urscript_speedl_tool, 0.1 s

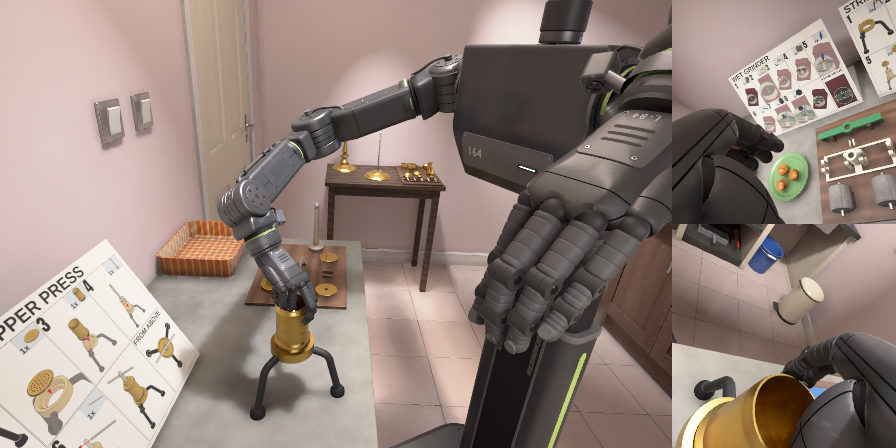R -62 418 580, -1 100 1, 81 1 -58, 56, tips 13 5 105, 20 74 105, 6 74 105, -8 34 56, -18 33 50. L 139 137 212, 0 100 0, 91 0 42, 81, tips 13 10 103, 18 -89 104, 3 -90 105, -11 -90 102, -24 -88 86. Base. Camera 599, 2 40 92, 100 -4 0

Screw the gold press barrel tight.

speedl(in_tool([0.000, -0.005, 0.007, 0.03, 0.01, 1.98]), a=5) # right
rq_move(132) # right
set_thumb([0.006, 0.049, 0.000]) # right
set_index([0.000, -0.027, 0.000]) # right
set_middle([0.000, -0.027, 0.000]) # right
set_ring([0.000, 0.000, -0.021]) # right
set_little([0.009, 0.000, -0.021]) # right
speedl(in_tool([0.004, 0.002, -0.002, 0.00, 0.00, 0.00]), a=5) # left
rq_move(0) # left
set_thumb([0.000, 0.000, 0.000]) # left
set_index([0.000, 0.000, 0.000]) # left
set_middle([0.000, 0.000, 0.000]) # left
set_ring([0.000, 0.000, 0.000]) # left
set_little([0.000, 0.000, 0.000]) # left
set_base([0.000, 0.000, 0.00])
